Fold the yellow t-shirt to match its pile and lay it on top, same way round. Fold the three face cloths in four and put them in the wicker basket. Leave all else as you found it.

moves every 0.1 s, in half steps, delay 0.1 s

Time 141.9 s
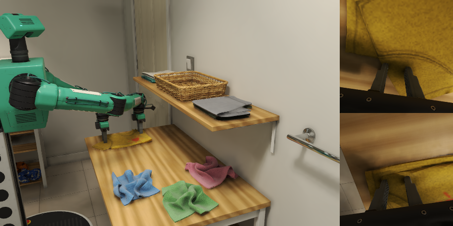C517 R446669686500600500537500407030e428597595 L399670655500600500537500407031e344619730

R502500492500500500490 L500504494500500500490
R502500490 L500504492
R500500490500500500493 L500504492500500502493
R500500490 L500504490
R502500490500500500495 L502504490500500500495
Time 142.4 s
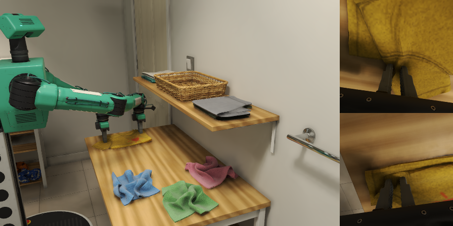C517 R447669684501600500537500407014e429597593 L399670653500600500537500407014e345619729

R502500490 L502504490
R502500490500500500497 L500504492500500500497
R502502492 L500504492
R502502492 L500504492
hold
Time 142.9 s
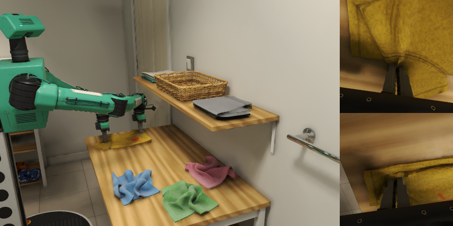C517 R447669683501600501537500407005e431597592 L400670652501600500537500407004e346620728

hold
hold
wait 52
R500494494501502496500 L499498496
R500486494502502492500 L499490496
R502480492505500489500 L500482494
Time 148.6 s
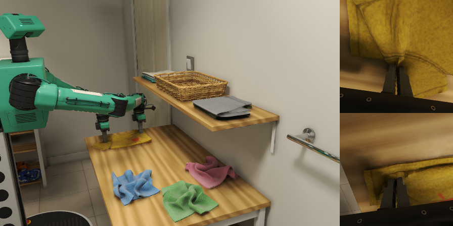C517 R448668682502600501536500407004e431597591 L400670652500600500537500407004e347620728

R501476494505500487495 L500476494
R500476494505500487500 L500476494
R497480497505500489500 L501482496
L500490498
hold
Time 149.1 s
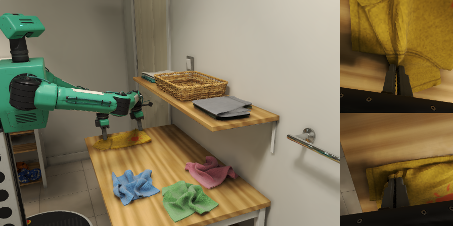C517 R448663681513599505537500407002e435595586 L400665651500600500537500407004e348619727

hold
R499498498
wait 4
R501498496 L499498498
hold
hold
hold
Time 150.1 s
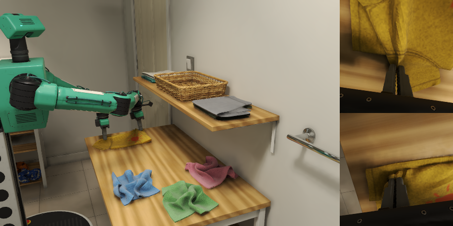C517 R448664681513599505536500407002e435595586 L400665651500600500537500407004e349619727

R502492490503500497500 L502492492502500500500
R504486483505498495500 L504488484504500501500
R508482475508498494500e523488467 L507486479504500501500
R509482473508500492500 L505486479503500503500
R507482473511500488500 L505484481503500503500
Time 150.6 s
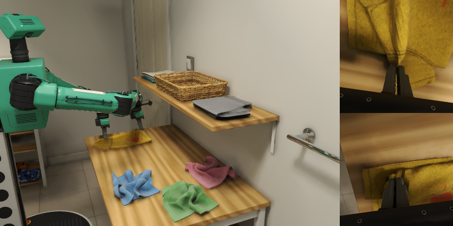C517 R450661678517598509537503407002e439593581 L401663648500600502537502407004e352619725

R507482473512498486500 L505484479506502501500e533490483
R510480469512498486500 L508484475506500501500e541476485
R510480467511498488500 L509484473506500501500e547466487
R511482466511498490500 L509482473505500503500e548462487
R511482466510496492500 L509482473505500503500e549462483
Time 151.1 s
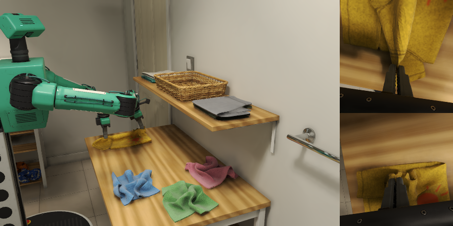C517 R452656670528594520539508408002e445590568 L403659642498600507537507407004e362615721

R511482464509496496500 L509484471506500501500e544472480
R512482462508498500500 L510484469506500501500e545470476
R514482462508498502500 L510484469505500503500e548462475
R514482460508496502500 L510484469505500503500e548456473
R513484458508496502500 L510486467506500501500e547456470
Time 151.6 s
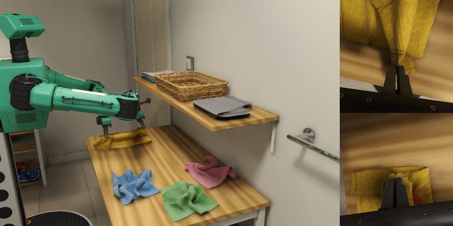C517 R456652661529592528542514410002e449589554 L406655635495599512537513408004e374606715

R513486458507498504500 L511486466506500501500e544466466
R513488458507498504500 L511488466507500504500e542468463
R515488458507496504500 L510490467507500504500e541466461
R515490456507496504500 L511490466508500502500e537472460
R513494456507496504500 L511492466506500501500e531484458
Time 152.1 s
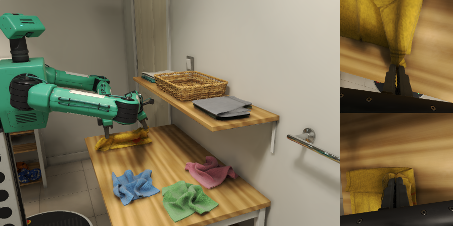C517 R460649650525590535544522413002e450588539 L410652626493598518536520409004e386595706

R513496456510496502500 L511494466505500503500e531478456
R515496456510496502500 L511496466507500504500e534468455
R515498456507496504500 L511498466508500502500e531476452
R515500456507496504500 L513500466508500502500e524490454
R513502458508496502500 L510502467507500504500e524482452
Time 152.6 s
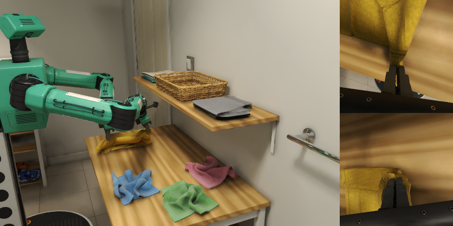C517 R464648638521588543546529416002e449589523 L413651616490596525536527411004e395589694

R513506458510496502500 L510504467508500502500e524472452
R515508458509496504500 L510506467506500501500e523476450
R515510458507498504500 L510508467506500501500e516498452
R515512458508498502500 L510508467506500501500e512510453
R512512460508496502500 L510510469505502503500e512506451
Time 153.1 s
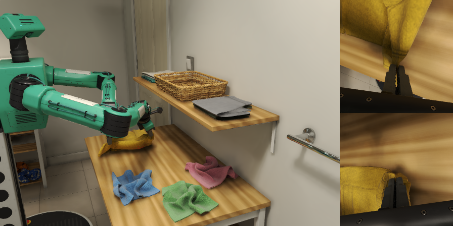C517 R469651626517585550547537420002e446590509 L416653607488594531535534413004e401585680

R512512462508496502500 L510512469505502503500e510508453
R512514462507496504500 L509512471506500501500e507512454
R514516462507498504500 L509512473506500501500e507510454
R511516466506498501500 L507514473506500501500
R510514467506498501500 L507512473506500501500
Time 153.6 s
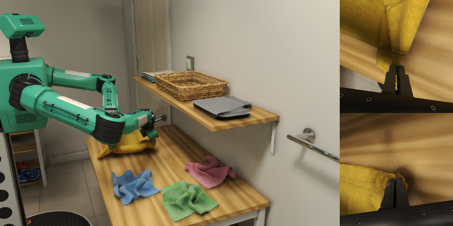C517 R473655616514582556548544424002e441591497 L419657599485592537533540415004e403587668

R510516467506496501500 L506512475506500501500
R510518467506496501500 L508514477506500501500
R510516469506498501500 L508514477504500501500
R509516473505498503500 L505514479504500501500
R508516475505498503500 L505514481504500501500
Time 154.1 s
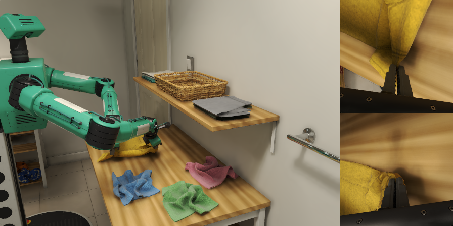C517 R476660607511579561550549428002e437593490 L422661593483590541533545417004e404590657

R506514475506498501500 L505512481504500501500
R506514477504498501500 L506510483504500501500
R507514479504498501500 L504512484504500501500
R504512483 L503512486
R500506490502500500500
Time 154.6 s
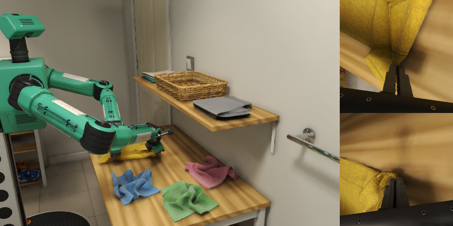C517 R478665601508576564550553431002e434595485 L424665588482588545532548419004e403592648

hold
hold
R498498501
hold
R497498503
R495498505 L498498501502500500500
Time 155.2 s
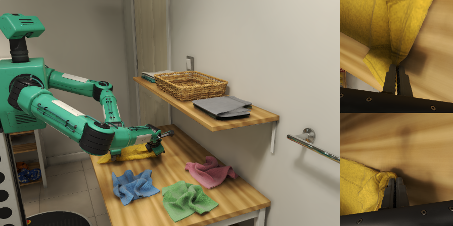C517 R479665600508576565550553432002e434595484 L424665587482588545532548419004e403593647

hold
hold
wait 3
R498496501500500500510 L498496501500500500505
R498494500500500500514 L498494501500500500512
R498492500 L498494500
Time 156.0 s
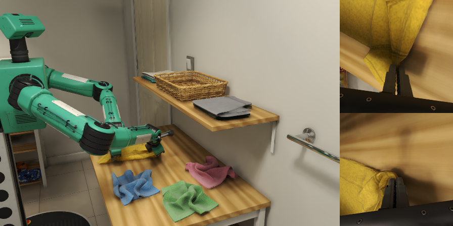C517 R478665600508576565550553432010e434595485 L424665587482587546532549419008e403593647

R499492498498500500508 L499494498498500500508
R500492494489504495500 L500492494489500495500
R500492492478508490500 L502492492480500491500
R502494492474510489500e517476516 L502496492478500490500e501496535
R502500492478512490500 L502500492480500491500
